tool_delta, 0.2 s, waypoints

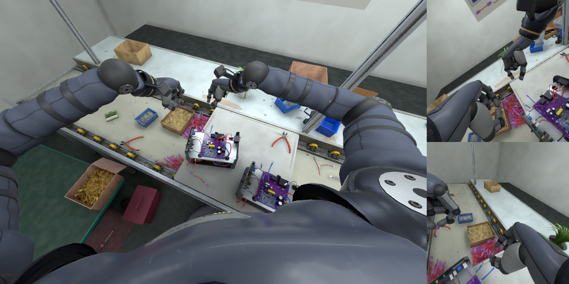R -11 424 437, -43 89 -15, -33 1 94, 9, tips 15 30 125, 16 65 126, 6 44 74, -10 40 66, -22 39 60. L -129 383 382, 13 99 4, -40 9 -91, 0, tips 18 -36 106, 19 -54 108, 7 -45 65, -10 -41 58, -22 -41 53. Base. Head -13 60. Camera 729, 0 86 51, 100 0 0

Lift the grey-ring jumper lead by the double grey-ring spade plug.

R500500500500500500499t500500500i499500499m500500499r500500500l500500500 L509490499506515491500t500497499i500502498m500500500r500500500l501501501 B500500500
